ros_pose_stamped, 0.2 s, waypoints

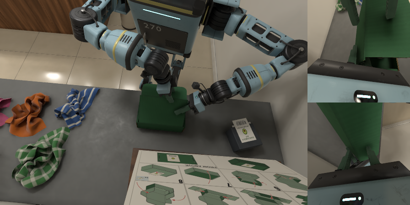R 420 153 215, -2 37 -93, -98 -19 -5, 46. L 454 201 150, 47 -69 -55, -83 -13 -55, 12. Base. Camera 806 186 896, -43 -12 -90, -34 94 3
right_pose: {position: {x: 0.4197, y: 0.1527, z: 0.2147}, orientation: {x: -0.760, y: 0.622, z: 0.130, w: 0.140}}
right_gripper: {position: 0.0458}
left_pose: {position: {x: 0.4540, y: 0.2008, z: 0.1504}, orientation: {x: 0.585, y: -0.658, z: 0.471, w: 0.060}}
left_gripper: {position: 0.0123}
base: {forward: 0.0000, left: 0.0000, turn_left: 0.000}

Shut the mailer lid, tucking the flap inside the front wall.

right_pose: {position: {x: 0.4198, y: 0.1528, z: 0.2140}, orientation: {x: -0.760, y: 0.622, z: 0.130, w: 0.141}}
left_pose: {position: {x: 0.4538, y: 0.2006, z: 0.1502}, orientation: {x: 0.585, y: -0.658, z: 0.470, w: 0.061}}
left_gripper: {position: 0.0196}
